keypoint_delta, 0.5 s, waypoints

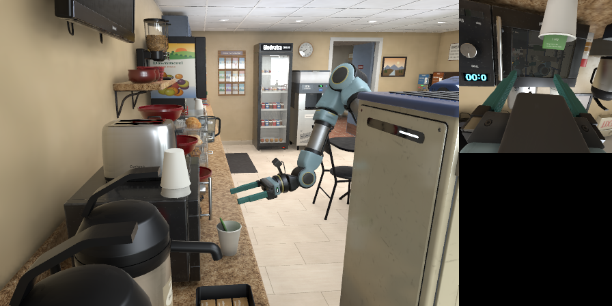R 25 407 1013, -95 18 -25, 26 0 -97, 80. Camera 1502, 0 25 97, 100 0 0

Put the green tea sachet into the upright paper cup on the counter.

done
